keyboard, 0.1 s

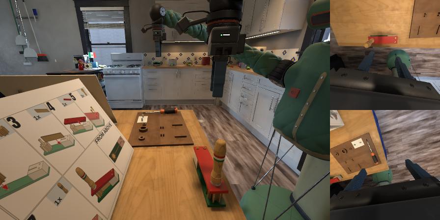R -37 -7 921, 0 100 0, 6 0 100, 110. L 120 74 346, 0 100 -3, 22 3 98, 60. Camera 327, 0 34 94, 100 1 0

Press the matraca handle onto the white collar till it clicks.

esc
